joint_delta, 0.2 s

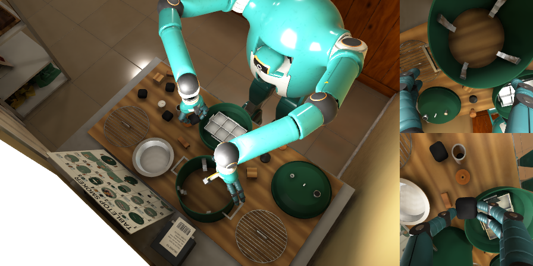R joints 114 46 -93 87 110 -79 -102, 503 -82 1007, 0 0 -100, -96 30 0, 36, tips 0 -26 145, 12 27 146, -12 27 147. L joints 117 40 -108 49 -57 85 -83, 617 184 1043, -1 1 -100, -33 -94 -1, 126, tips 0 88 137, 12 -87 138, -12 -87 139. Torso joints 472. Base. Camera 863 375 2087, -27 -33 -90, -68 73 -6

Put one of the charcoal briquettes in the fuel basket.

R501468511537491510452485t500513496i500489497m500489498 L498499500499500499500500t500500500i500500501m500500500 B500500500
